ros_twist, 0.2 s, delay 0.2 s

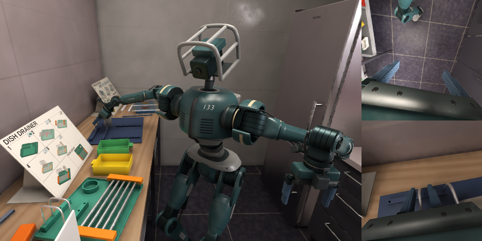R 159 -791 89, 50 -50 -71, -69 -73 3, 30. L 197 460 172, 0 0 -100, -57 82 0, 110. Base. Camera 818 452 604, -74 -57 -35, -62 79 3

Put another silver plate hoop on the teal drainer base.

right_twist: {linear: {x: -0.001, y: 0.001, z: -0.004}, angular: {x: 0.00, y: 0.00, z: 0.00}}
right_gripper: {position: 0.030}
left_twist: {linear: {x: 0.000, y: 0.000, z: 0.000}, angular: {x: 0.00, y: 0.00, z: 0.00}}
left_gripper: {position: 0.110}
cmd_vel: {linear: {x: 0.000, y: 0.000}, angular: {z: 0.00}}
